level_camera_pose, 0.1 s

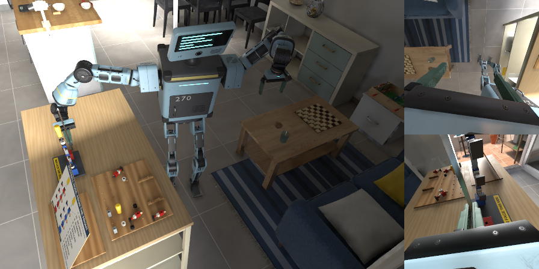R -665 1248 1133, 43 44 -79, -88 0 -48, 6. L 432 890 1235, 0 100 0, -97 0 -25, 110. Base. Camera 1403, 5 71 70, 100 -8 0
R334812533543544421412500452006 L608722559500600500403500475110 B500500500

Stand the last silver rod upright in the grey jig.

R332812533543544421412500452000
